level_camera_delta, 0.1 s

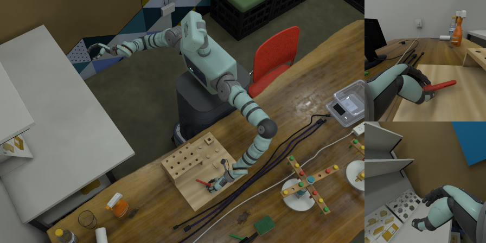R -550 1459 1282, -80 23 -55, -59 -15 80, 42, tips 13 12 104, 18 67 105, 3 67 105. L 97 1766 625, -59 76 27, 41 0 91, 14, tips 13 -27 104, 18 -54 105, 3 -55 105. Base. Camera 1809, -2 87 50, 100 3 0

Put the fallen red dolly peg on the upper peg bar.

R500500500500500500501i500500500m500500500 L499450501500500500486t500494498i499505499m500504499 B500500500
